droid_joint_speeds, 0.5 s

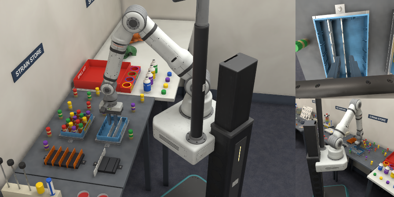R joints -41 37 125 0 17 -85, 377 276 55, 0 0 -100, 81 59 1, 20. Torso joints 532. Base. Camera -846 1051 1190, 63 -52 -57, -66 -75 -4

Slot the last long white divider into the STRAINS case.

[-0.34, -0.12, -0.05, -0.04, 0.17, 0.37, 0.82, 0.000, 0.000, 0.000, 0.000]
